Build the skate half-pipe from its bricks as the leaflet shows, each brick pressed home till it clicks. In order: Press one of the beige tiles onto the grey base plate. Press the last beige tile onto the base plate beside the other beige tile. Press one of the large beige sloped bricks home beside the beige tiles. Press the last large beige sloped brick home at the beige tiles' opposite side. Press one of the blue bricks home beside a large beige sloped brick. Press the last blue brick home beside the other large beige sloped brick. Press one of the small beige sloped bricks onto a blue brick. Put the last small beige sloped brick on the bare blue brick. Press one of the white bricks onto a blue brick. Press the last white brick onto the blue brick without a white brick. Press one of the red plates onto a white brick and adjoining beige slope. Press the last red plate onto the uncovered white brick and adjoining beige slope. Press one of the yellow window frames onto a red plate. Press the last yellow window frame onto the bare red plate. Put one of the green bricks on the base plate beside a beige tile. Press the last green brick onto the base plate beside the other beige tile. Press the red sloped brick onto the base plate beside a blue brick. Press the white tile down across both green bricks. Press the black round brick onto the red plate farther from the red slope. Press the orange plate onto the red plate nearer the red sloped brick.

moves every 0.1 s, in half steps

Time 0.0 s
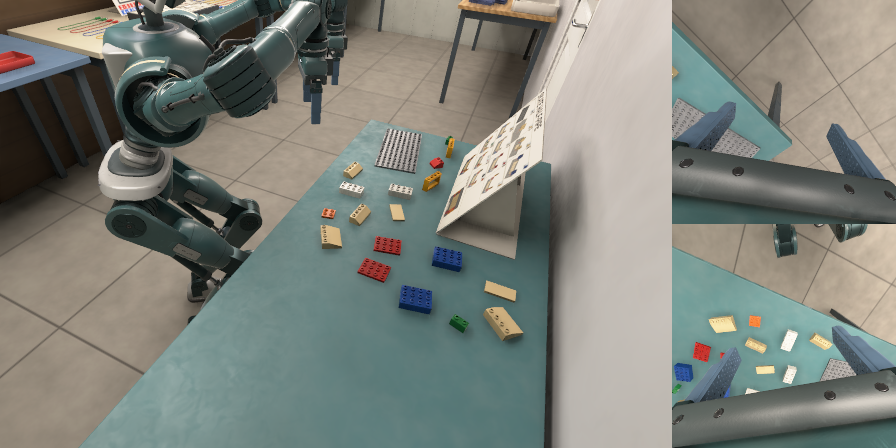C541 R488597460500600501479499598110e466555389 L500612556500600500478500598110e442569601

hold
R500494500 L500494500
R500480500e500482500 L500480500e500482500
R500464500e500464500 L500464500e500464500
R500452500e500454500 L500452500e500454500
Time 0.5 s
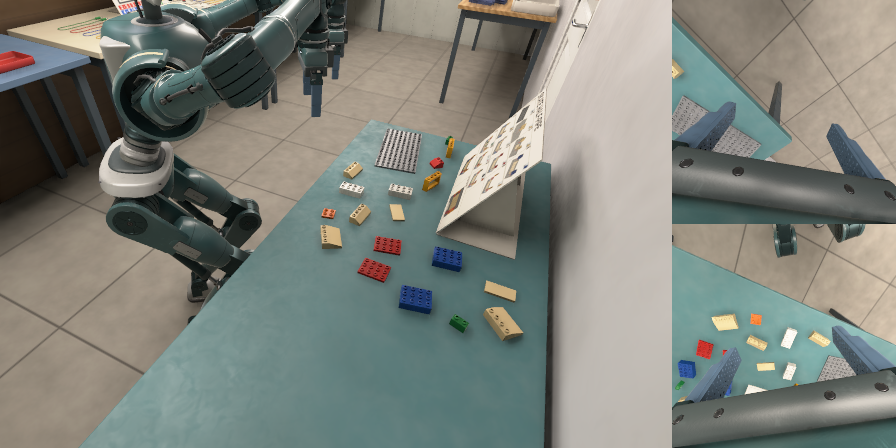C541 R488591460500600501479499598110e466551389 L500606556500600500478500598110e442565601

R500450500e498454501 L500450500e500454500
R500454500e500456500 L500454500e500456500
R500462500e502458499 L500462500e500458500
R500478500e502468499 L500478500e500470503
hold
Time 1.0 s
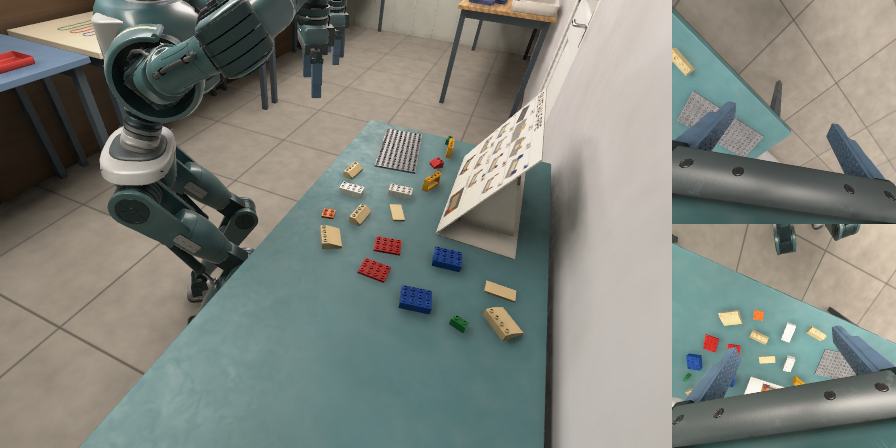C541 R488582460500600501479499598110e466540389 L500597556500600500478500598110e442554601

hold
hold
hold
hold
R530490491500502500472 L474488519
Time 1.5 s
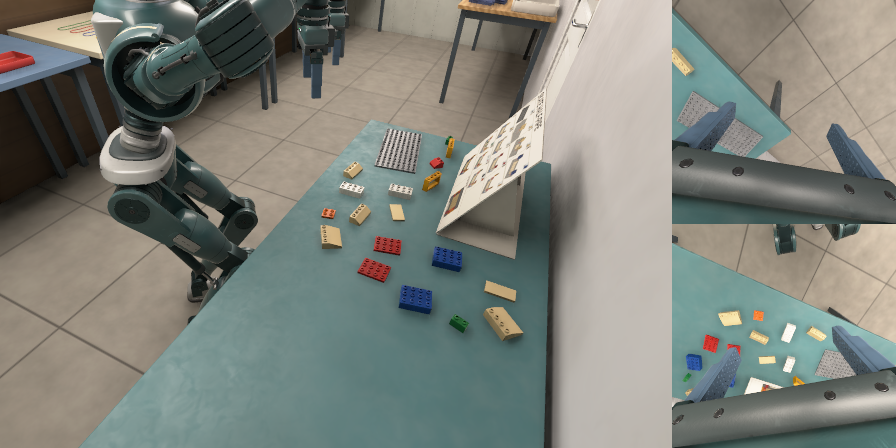C541 R489582460500600500479499598110e466540389 L500597556500600500478500598110e442554601

R562484480500504500500 L448480540
R584494473500504500500 L428482557
R595510468499504498500 L420492563
R599528466499506498500e519516513 L416500565
R595540468e521518515 L415504567
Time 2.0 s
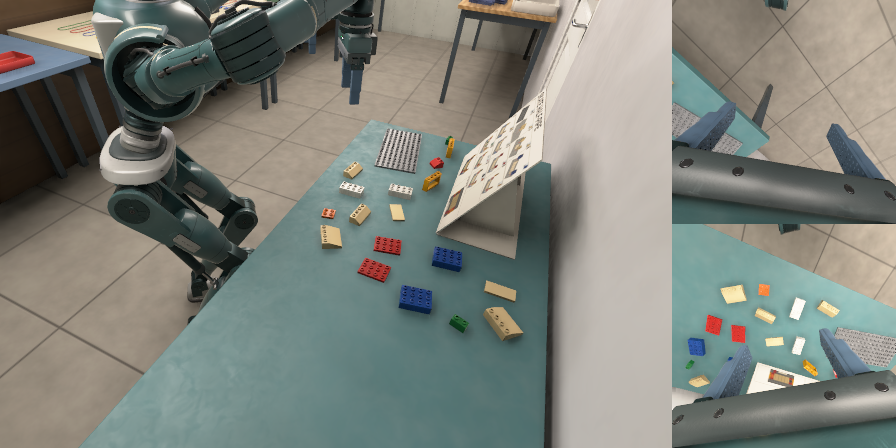C541 R513584453500600501483499599082e469543391 L479594572501600500478500598110e424556615

R590550472499504498500e523520518 L415508567
R585560471500506500500e526524518 L415512567
R579570473e525528517 L415516567
R571578476499504498500 L416520565
R562588480499506498500 L416528565
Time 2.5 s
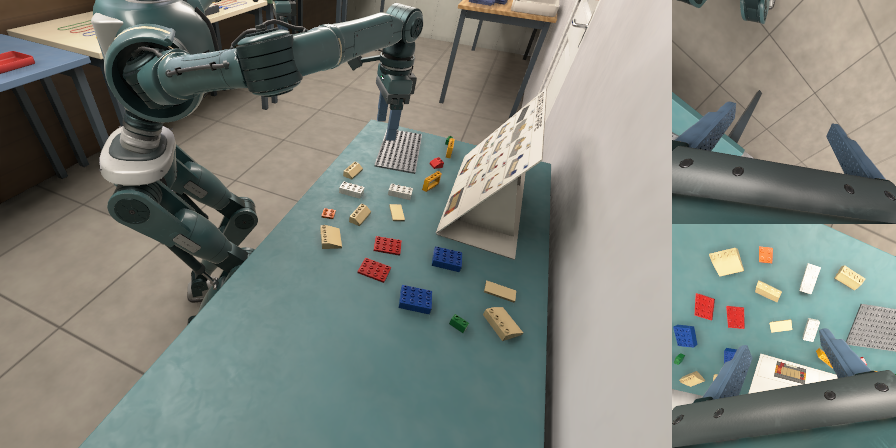C541 R532599447499600501487499599082e476550396 L459598587500600500478500598110e397564624

R554592483 L418534564
R547598483499504498500 L421542562
R539600486499504498500 L428550557
R532604489500506497500 L436566551
R524606492500506497500e516542515 L446576541
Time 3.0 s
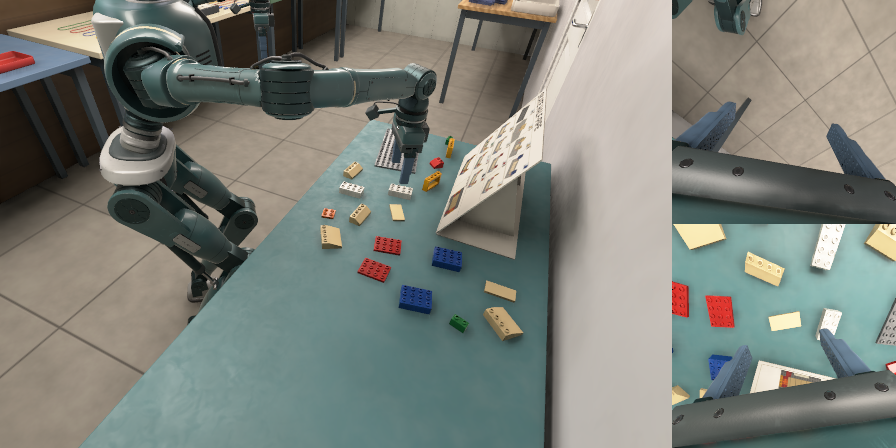C541 R545627443500600501493499600082e482562401 L437613603500600500478500598110e369575622

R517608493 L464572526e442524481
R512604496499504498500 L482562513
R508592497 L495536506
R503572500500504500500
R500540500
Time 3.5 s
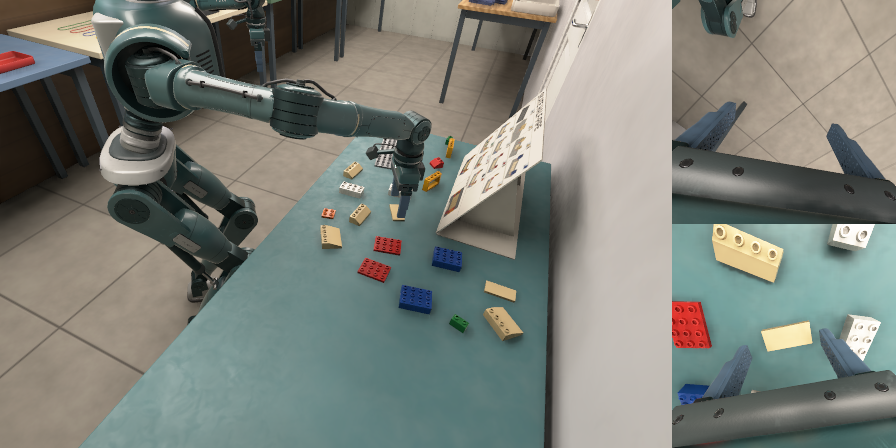C541 R547651442500600500496500600082e485573405 L433623606500600500478500598110e361578619

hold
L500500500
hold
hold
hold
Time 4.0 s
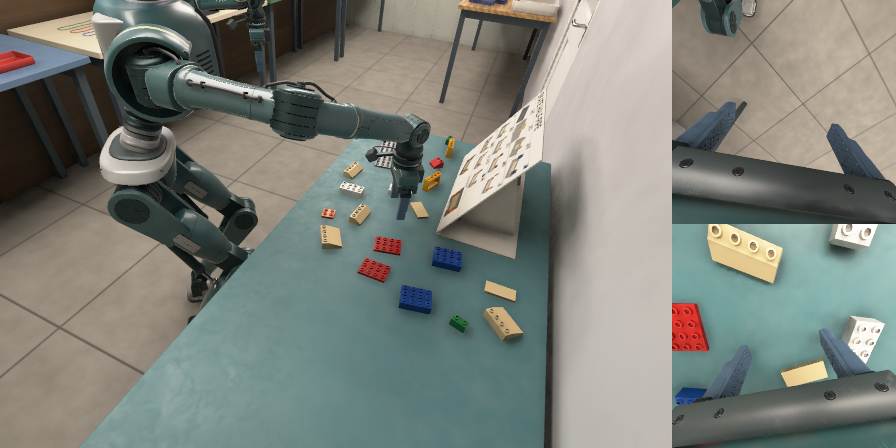C541 R547651442500600500496500600082e485574406 L433623606500600500478500598110e361578619

hold
hold
R500494500
R500466500
R500436500
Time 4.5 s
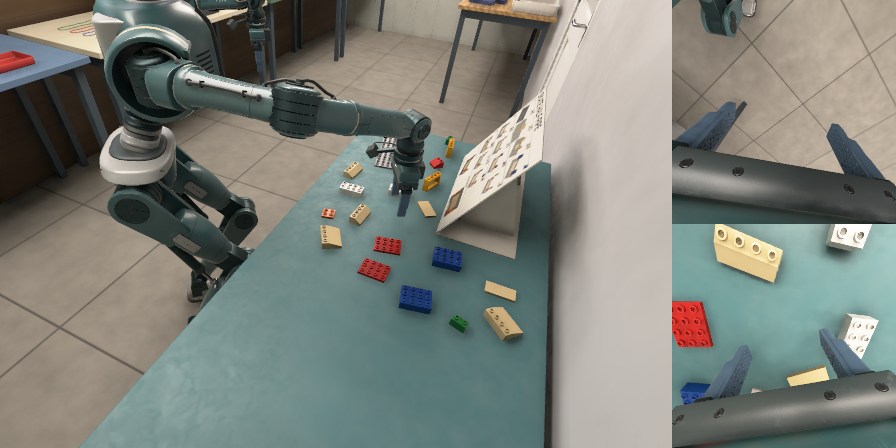C541 R547647442500600500496500600082e485572405 L433623606500600500478500598110e361578619

R500420500
R500424500
R500452500
R500482500
hold
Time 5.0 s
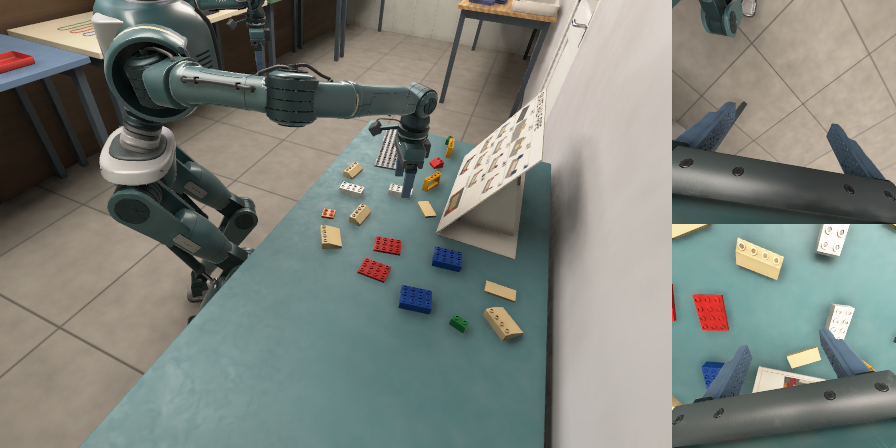C541 R547634442500600500496500600082e483566403 L433623606500600500478500598110e361578619

hold
R489492488500516500500
R477486475500532500500
R471484467500538500500e476484460
R470490465500538500500e473484460
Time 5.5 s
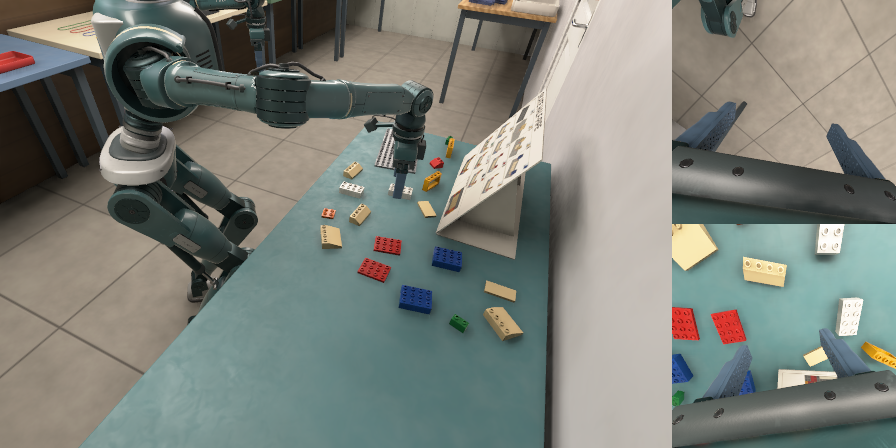C541 R542631437500600500518500598082e480564398 L433623606500600500478500598110e361578619

R468492466501538502500
R467494465501538502500
R469496463500538500500
R469498463500538500500
R470498465500538500500
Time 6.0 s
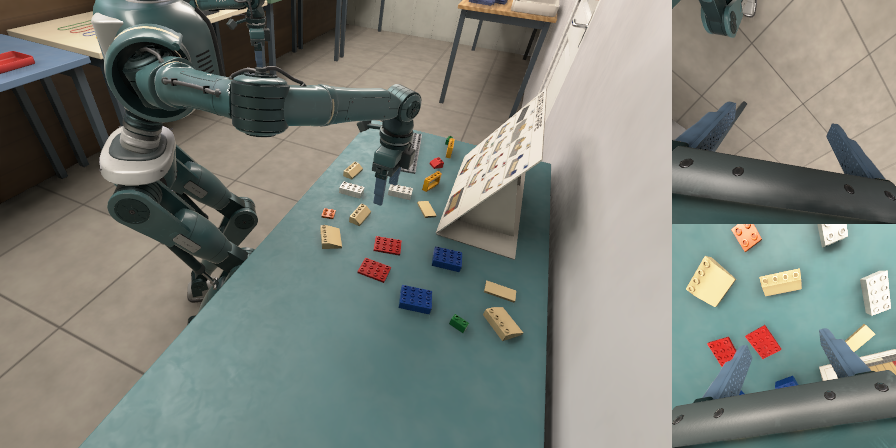C541 R534630427500600501551499586082e473562387 L433623606500600500478500598110e361578619

R470496465500538500500
R467498465501538502500
R467498465501538502500
R470498465500538500500
R470500465500538500500
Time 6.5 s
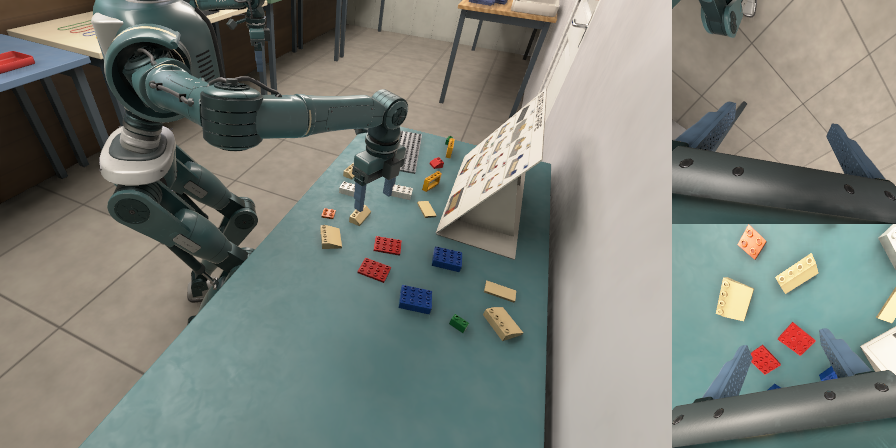C541 R526629418500600501578499563082e464563378 L433623606500600500478500598110e361578619

R469500463500538500500e464502471
R469500463500538500500e463502473
R468500466500538500500
R467502465501538502500
R469500463501538502500
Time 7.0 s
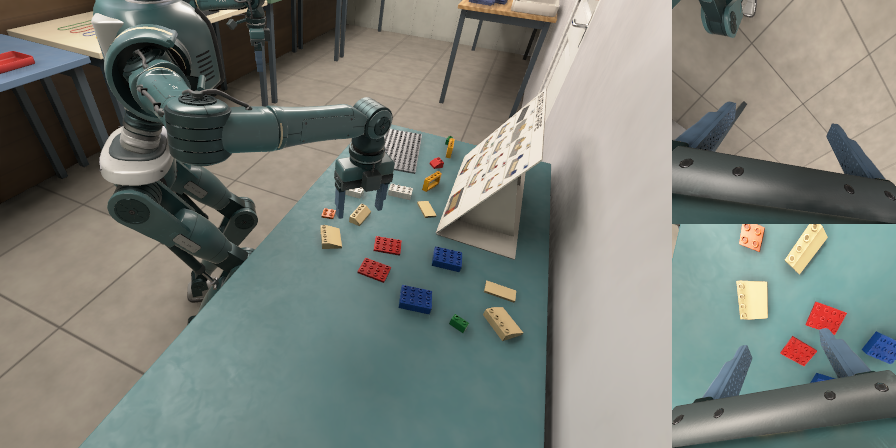C541 R518629408500600502595499532082e454565370 L433623606500600500478500598110e361578619

R470502465498538501500
R468502466498538501500
R468502466500538500500
R469502463500538500500
R469502463500538500500
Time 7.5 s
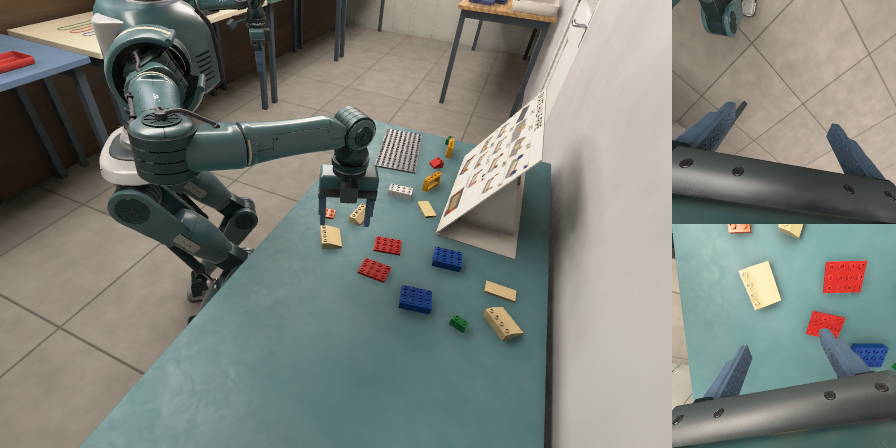C541 R510630398500600502600500497082e443570364 L433623606500600500478500598110e361578619

R470504465500538500500
R468506466500538500500
R467506465498538501500
R469506463498538501500
R470508465500538500500
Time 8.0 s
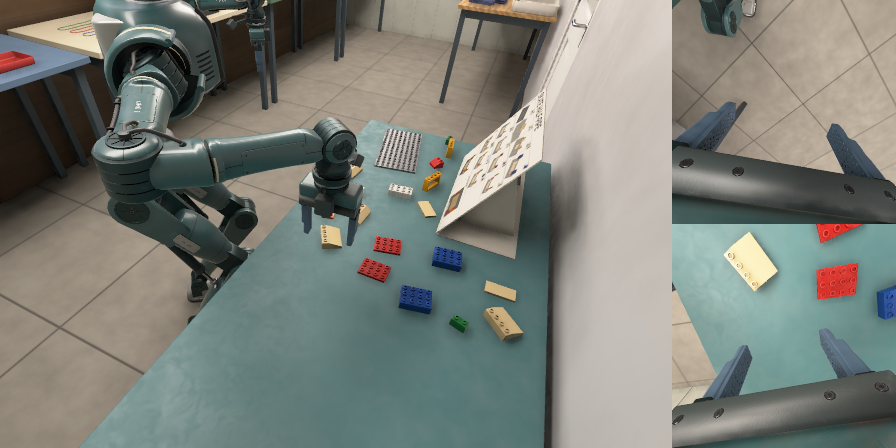C541 R502631389501600501593500462082e432575360 L433623606500600500478500598110e361578619

R470510465500538500500
R472516468500536500500
R476520473500534500500
R485514483501522502500
hold
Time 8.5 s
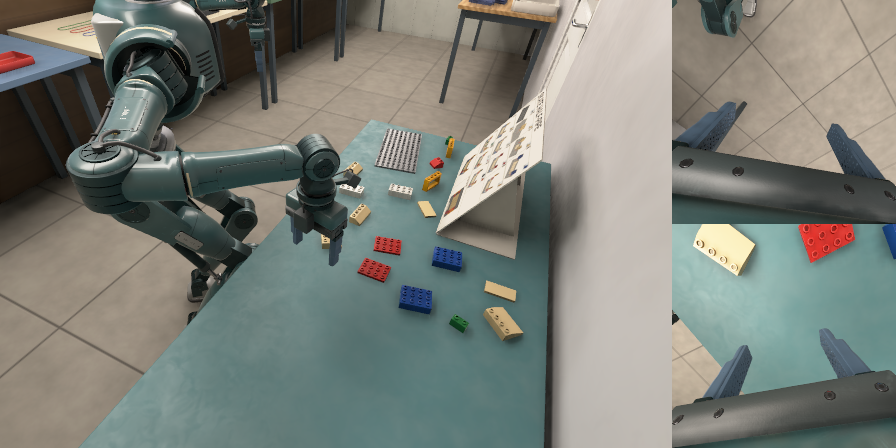C541 R496635382501600502579501439082e423579359 L433623606500600500478500598110e361578619

R500500500498500501500
hold
hold
B501500501
B507496506
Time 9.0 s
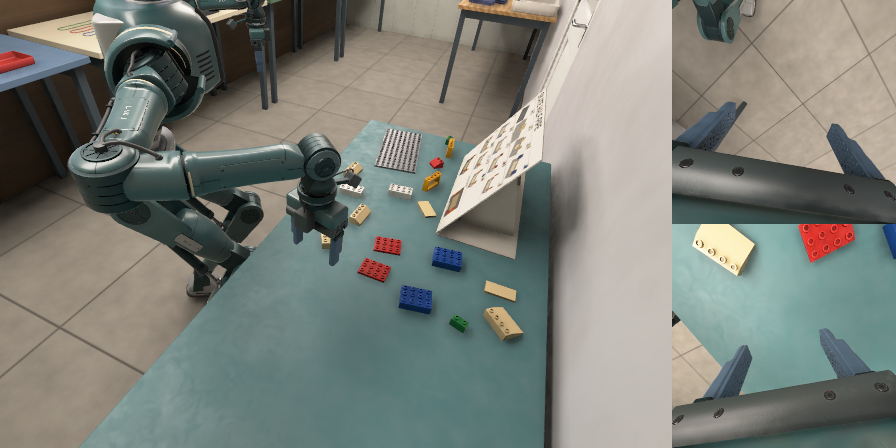C541 R496635382500600501579500439082e424579359 L433623606500600500478500598110e361578619

B518489515
B531481526
B542475535
B549471541
B552470544
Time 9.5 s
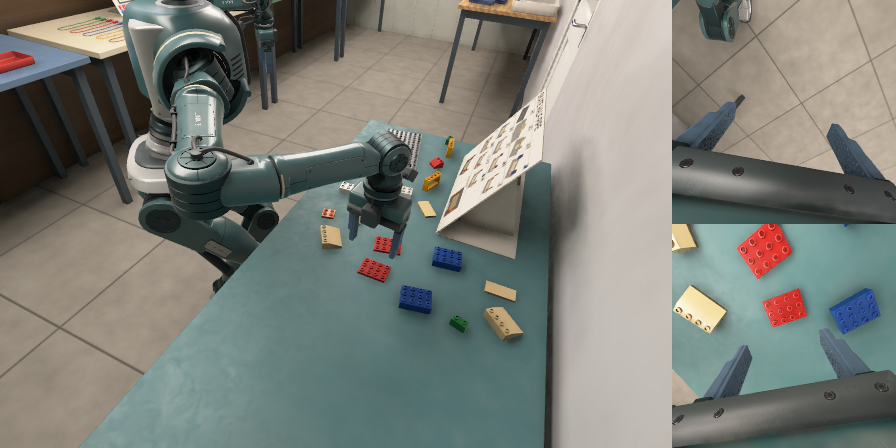C541 R530635388500600501586500449082e456579357 L441623603500600500467500594110e367578610

B551471543
B546474539
B537478531
B526485522
B513493511
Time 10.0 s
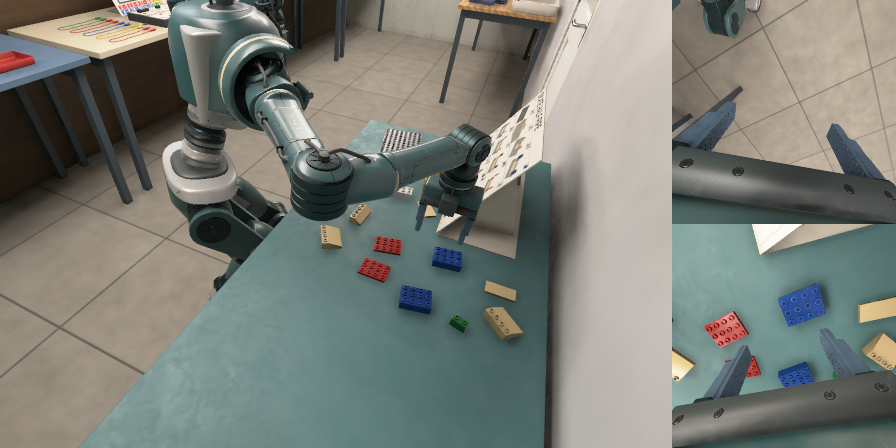C541 R563635399500600501591501459082e497579359 L450623602500600500456500590110e376578599

hold
hold
hold
hold
hold
hold
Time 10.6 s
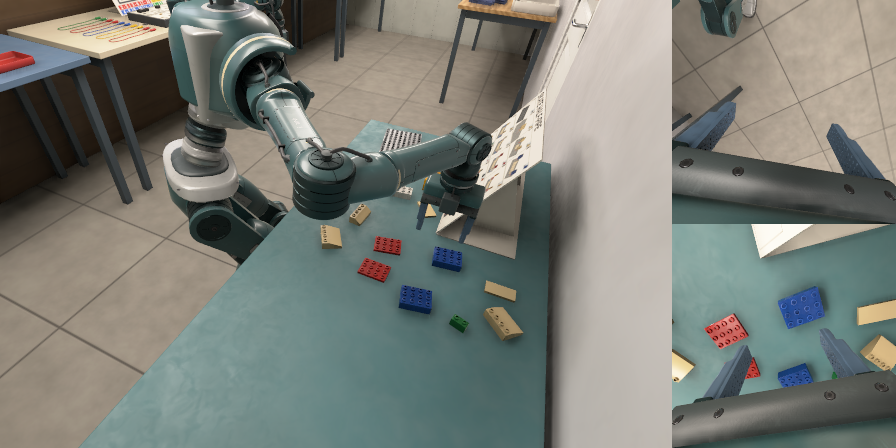C541 R563635399500600501591500459082e498579360 L450623603500600500456500590110e376578599

R515488469
R534478441
R554484424
R571500424
R587518437
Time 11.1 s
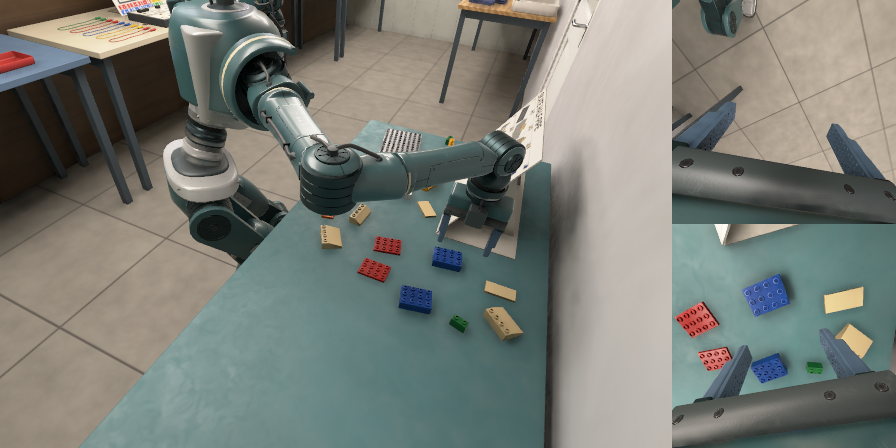C541 R574632385500600502591501459082e502577361 L450623602500600500456500590110e376578599

R593534455
R593552475
R583564489
R559570497
R532564499
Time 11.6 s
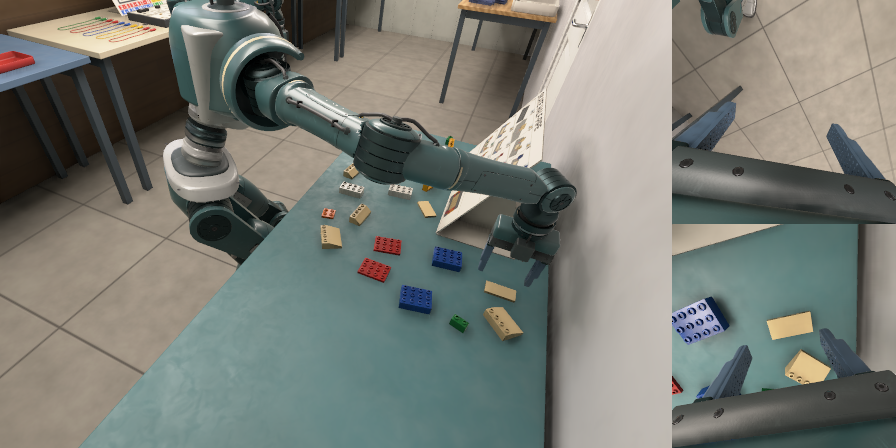C541 R596646380500600502591501459082e523573375 L450623603500600500456500590110e376578599

R513540501e521504519
hold
hold
hold
R499514498497500500500
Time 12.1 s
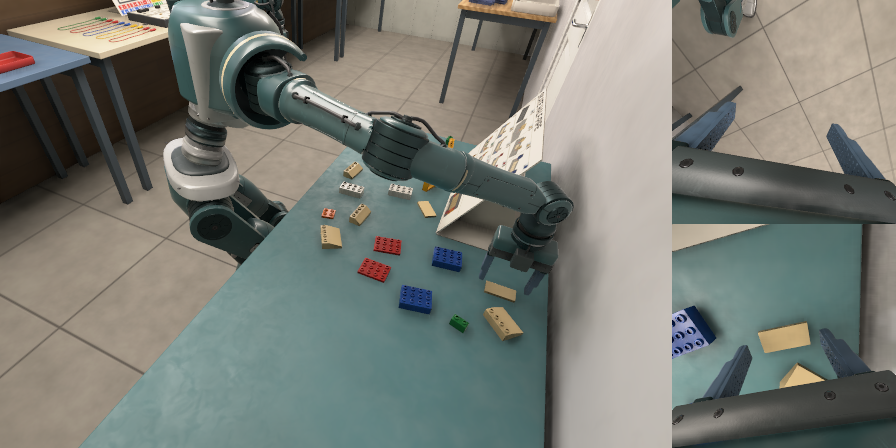C541 R597651380500600502591500459082e525573377 L450623602500600500456500590110e376577599

R498528497497500500488
R498530497499500498500
R499522498
R497512500
R500506500
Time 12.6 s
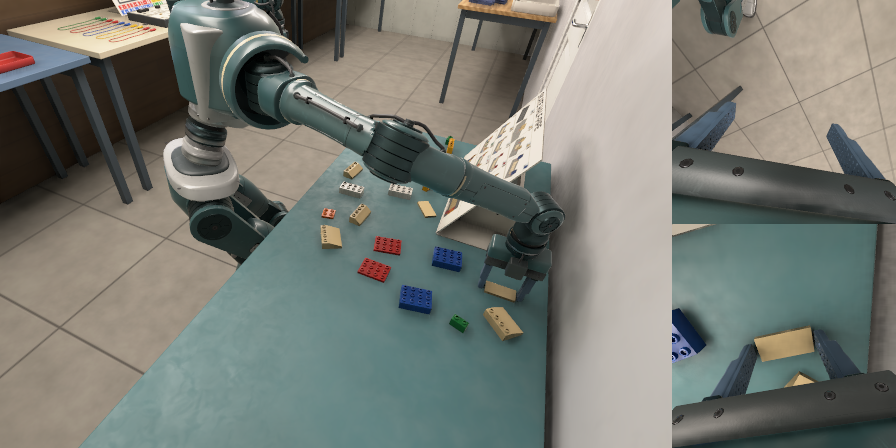C541 R597657379501600500591499459070e526575378 L450623602500600500456500590110e376577599

hold
R500500500500500500485
hold
hold
hold
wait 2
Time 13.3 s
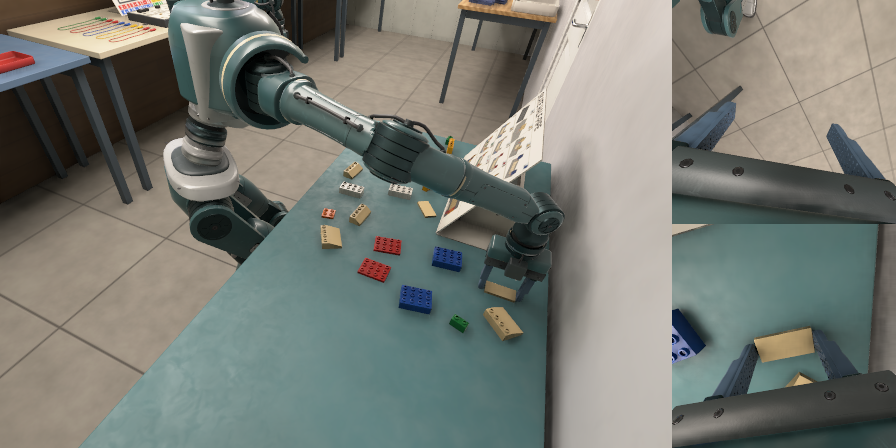C541 R597657379501600500591499459063e526575378 L450623602500600500456500590110e376577599

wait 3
R500500500500500500490
hold
hold
R500470500
R499442498
R485444493
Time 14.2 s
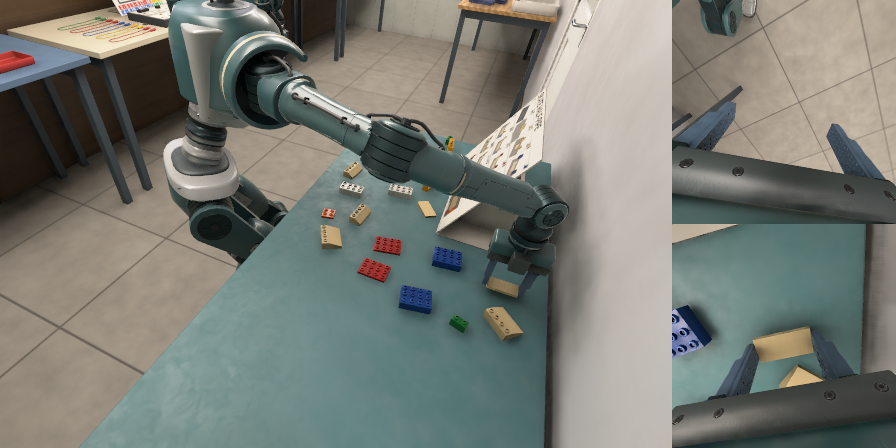C541 R597651379502600500591499459063e524573376 L450623602500600500456500590110e376577599

R463466487
R437482484501498502500
R415488488501496502500
R405490512e408526448
R408490544501498502500e416532462
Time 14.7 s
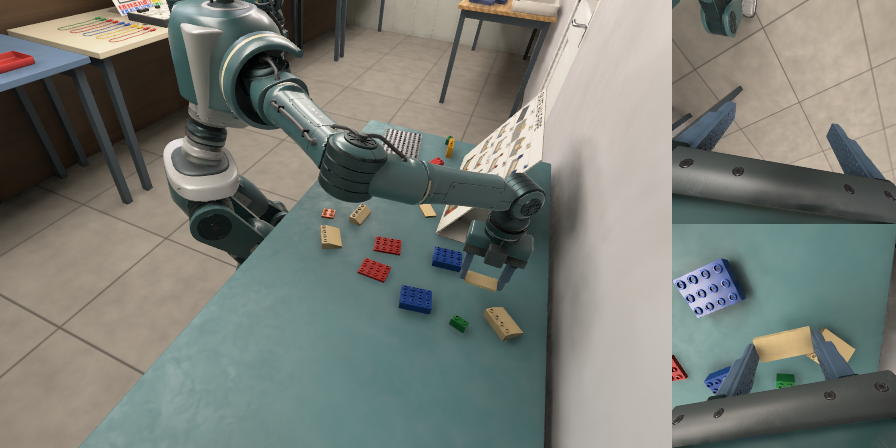C541 R579645377501600500592499461063e506575363 L450623602500600500456500590110e376578599

R423490571501496502500
R438492589
R453496598501496502500
R465498605
R473498609501498502500
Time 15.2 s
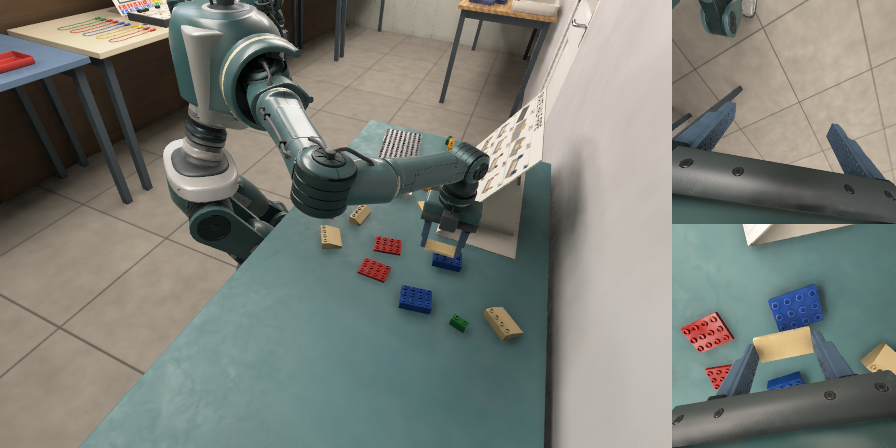C541 R563643399501600500593499464063e499578360 L450623602500600500456500590110e376578599

R477498608501496502500
R483498609
R487500608500498500500
R491500610500496500500e572476544
R493500609e575472552
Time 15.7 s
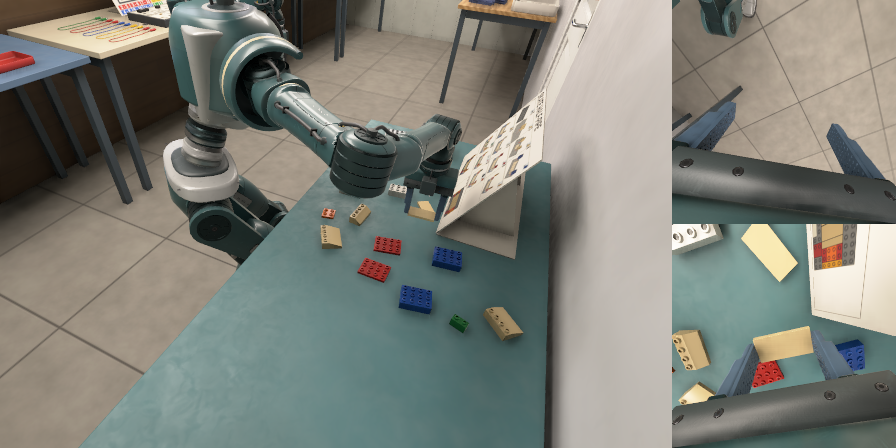C541 R558643428501600500594499466063e514573368 L450623602500600500456500590110e376578599

R494500608502498499500e576472564
R497502608502496499500
R500502609
R500502609501498502500
R503504609501498502500
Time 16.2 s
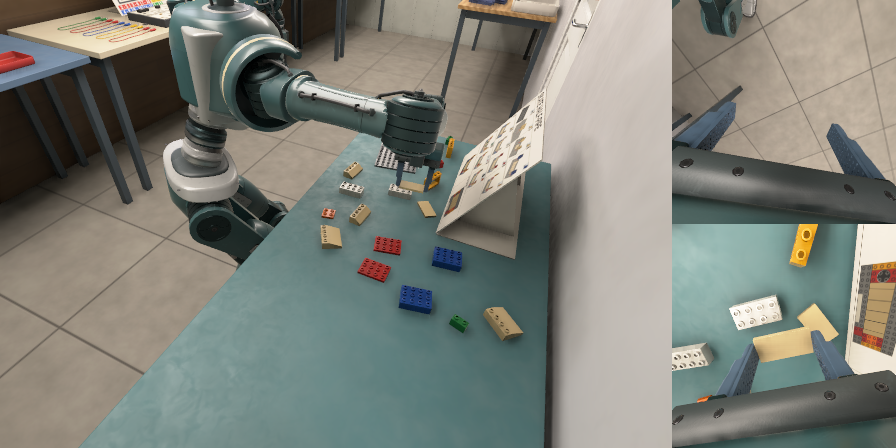C541 R557643457500600500595500469063e534567388 L450623602500600500456500590110e376579599

R503504609502496499500
R503504609502496499500e547492599
R504504608502496499500e539494602
R507506609e531498601
R507508609500496500500
